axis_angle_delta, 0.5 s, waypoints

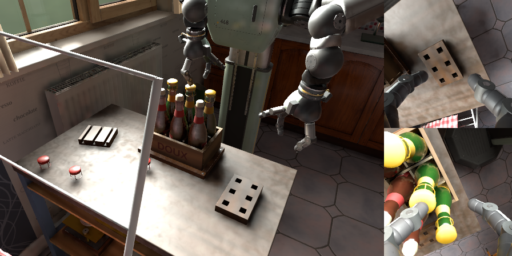R 401 -25 287, -13 5 -99, -93 35 13, 50, tips 0 -35 145, 23 102 129, 0 33 146, -23 102 130. L 538 336 252, -6 -9 -99, 55 83 -11, 51, tips 0 35 145, 23 -101 131, 0 -33 147, -23 -103 129. Base. Camera 1217 378 702, -73 -37 -57, -48 87 5

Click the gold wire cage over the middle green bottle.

right position: -0.1 -0.1 -0.9; rotation: -0.53 0.84 -0.13 0.5; gripper: 5.1; thumb: 0.0 -0.1 0.0; index: 0.0 0.0 0.0; middle: 0.0 0.0 0.0; ring: 0.0 0.1 -0.1
left position: 0.0 0.0 0.0; rotation: 0.95 -0.29 0.04 0.1; gripper: 5.1; thumb: 0.0 0.0 0.0; index: 0.0 -0.2 -0.2; middle: 0.0 0.0 0.0; ring: 0.0 0.0 0.0
base: 0.0 0.0 0.0
